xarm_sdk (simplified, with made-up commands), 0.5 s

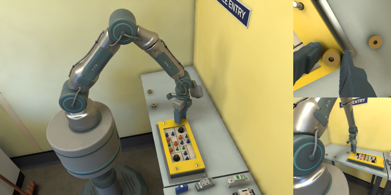R 506 -187 60, 0 0 -100, 91 41 0, 38. Base. Camera 40 -889 973, 27 69 -67, 89 -45 -11
arm.set_servo_cartesian([505.6, -186.6, 60.0, -179.8, 0.0, 114.4])
arm.set_gripper_position(361)
base.move(0.0, 0.0, 0.0)

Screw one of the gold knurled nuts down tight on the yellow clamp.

arm.set_servo_cartesian([487.2, -176.8, 60.5, -179.9, 0.0, 184.0])
base.move(0.2, 0.1, 0.0)
